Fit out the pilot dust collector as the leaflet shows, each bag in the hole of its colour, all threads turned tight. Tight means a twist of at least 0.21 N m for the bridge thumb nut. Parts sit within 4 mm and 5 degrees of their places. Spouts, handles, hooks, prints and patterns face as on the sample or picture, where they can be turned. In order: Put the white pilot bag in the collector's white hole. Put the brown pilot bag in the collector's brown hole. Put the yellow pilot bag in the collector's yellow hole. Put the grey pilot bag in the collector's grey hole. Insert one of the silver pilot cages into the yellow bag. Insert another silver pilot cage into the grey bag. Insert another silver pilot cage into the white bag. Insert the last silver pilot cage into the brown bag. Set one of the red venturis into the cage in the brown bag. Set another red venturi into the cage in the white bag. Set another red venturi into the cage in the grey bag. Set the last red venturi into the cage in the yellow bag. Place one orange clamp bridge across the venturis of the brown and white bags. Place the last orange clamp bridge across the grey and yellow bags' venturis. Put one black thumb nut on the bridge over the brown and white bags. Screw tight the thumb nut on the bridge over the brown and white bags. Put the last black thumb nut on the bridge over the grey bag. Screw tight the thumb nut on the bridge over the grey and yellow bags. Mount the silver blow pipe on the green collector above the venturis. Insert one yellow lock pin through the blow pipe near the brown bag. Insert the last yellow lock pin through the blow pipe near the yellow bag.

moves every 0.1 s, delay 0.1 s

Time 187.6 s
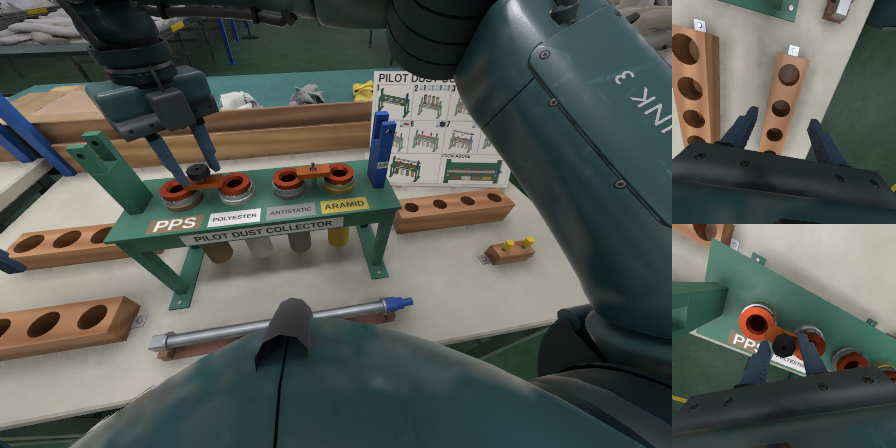C548 R448554322500600501558500582039e521502303 L384576282500600501517501401070e367540211 E490548

R501500500500443500500
R500500500500443500500
R500500500500443500500
R500500500500443500500e500505502
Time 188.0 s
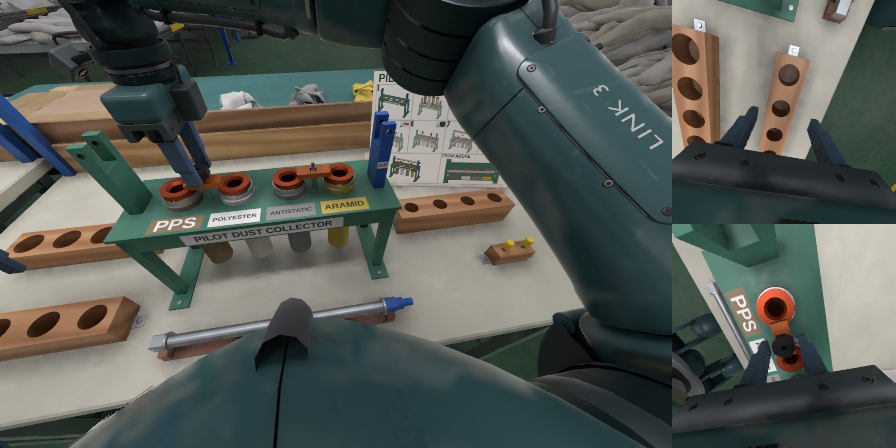C548 R448554322500600501478499598039e521505305 L384576282500600501517501401070e367540211 E490548

R500500500500442500500
R500500500500442500500
R500500500500442500500
R500500500500443500500
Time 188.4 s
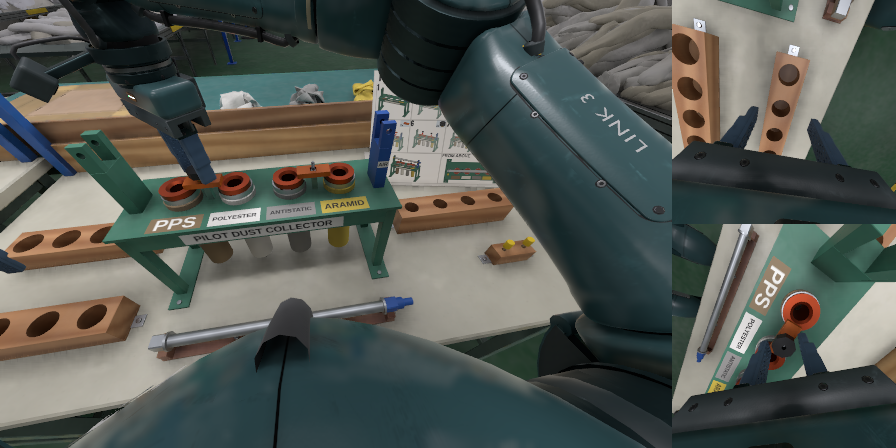C548 R448554322499600501413499549039e521508306 L384576282500600501517501401070e367540211 E490548

R500500500500442500500
R500501500500443500500
R500500500500443500500e499504502
R500500500500442500500
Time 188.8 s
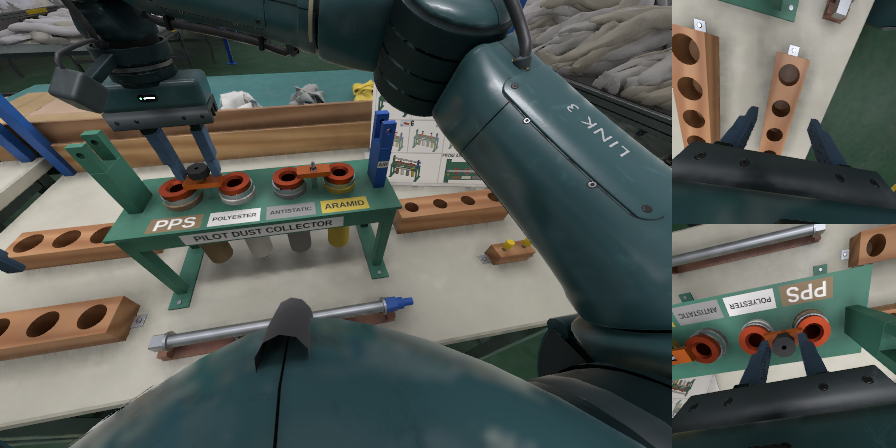C548 R448554322499600501405499469039e521511308 L384576282500600501517501401070e367540211 E490548

R500500500500451500500
R500501500500472500500
hold
hold
